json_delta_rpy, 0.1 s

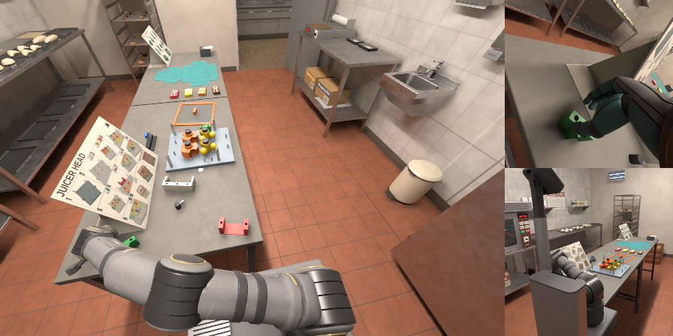R 363 539 66, 0 0 -100, 88 47 0, 34, tips 13 16 105, 17 63 105, 4 62 105. Base. Head -12 47. Camera 17 144 713, 67 -14 -73, -20 -98 0

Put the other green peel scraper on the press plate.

{"arm": {"position": {"x": 0.1, "y": -1.2, "z": -7.7}, "grip": 0.35, "thumb": {"thumb_x": -0.2, "thumb_y": 5.0, "thumb_z": 0.0}, "index": {"index_x": 0.0, "index_y": -4.1, "index_z": 0.0}, "middle": {"middle_x": 0.0, "middle_y": -5.1, "middle_z": 0.0}}}
